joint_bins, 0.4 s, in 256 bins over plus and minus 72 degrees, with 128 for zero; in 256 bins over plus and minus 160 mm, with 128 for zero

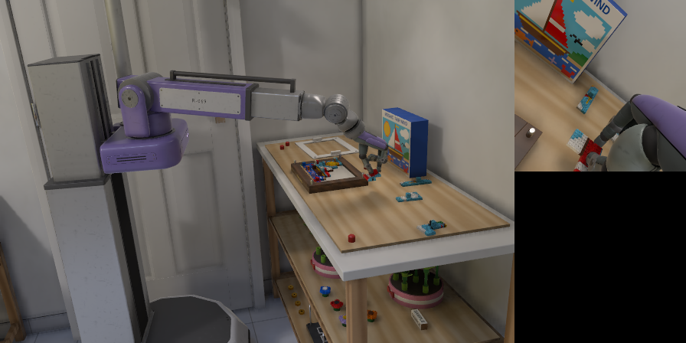R joints 16 84 122 16 -49 -28, 737 -146 89, 1 -1 -100, 100 8 1, 0, tips 15 40 122, 16 64 122, 6 34 80, -8 30 71, -17 31 63. Torso joints 653. Base. Camera 384 -1516 582, 0 95 -33, 100 -3 -8

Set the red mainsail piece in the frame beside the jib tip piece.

114 127 80 120 131 141 0 128 128 128 128 128 128 128 128 128 128 128 128 128 128 128 128 128 128 128
